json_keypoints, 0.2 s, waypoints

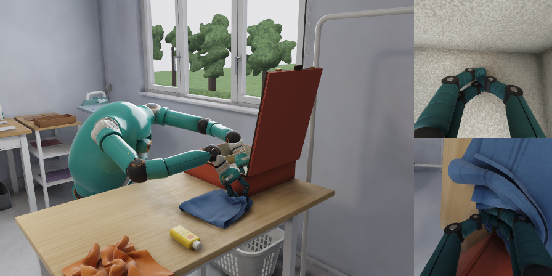R 723 -231 29, 59 8 -80, -80 -5 -59, 0, tips 0 2 142, 12 14 146, -12 16 149. L 723 -41 20, 47 -30 -83, -54 -84 -1, 0, tips 0 -2 141, 12 -3 144, -12 10 136. Base. Camera 952 -1544 624, -28 93 -25, 96 28 -1
{"right": {"points": [652.1, -240.8, 125.7, 730.7, -230.5, 35.1, 714.6, -231.5, 23.3], "thumb": [0.0, 2.4, 142.1], "index": [11.5, 13.8, 146.1], "middle": [-11.5, 15.5, 148.7]}, "left": {"points": [666.5, -5.5, 119.6, 717.8, -49.8, 20.1, 728.6, -33.0, 20.2], "thumb": [0.0, -2.3, 141.0], "index": [11.5, -2.5, 144.0], "middle": [-11.5, 10.2, 136.3]}, "base": [0.0, 0.0, 0.000]}

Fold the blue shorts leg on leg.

{"right": {"points": [655.9, -250.5, 125.6, 735.3, -243.1, 35.3, 718.9, -244.0, 23.1], "thumb": [0.0, 21.2, 129.1], "index": [11.5, -3.6, 137.6], "middle": [-11.5, -13.6, 135.0]}, "left": {"points": [664.8, -5.9, 93.9, 713.9, -47.7, -7.8, 725.1, -30.4, -7.5], "thumb": [0.0, -19.9, 129.4], "index": [11.5, 12.4, 135.6], "middle": [-11.5, 14.5, 136.5]}, "base": [0.0, 0.1, 0.000]}
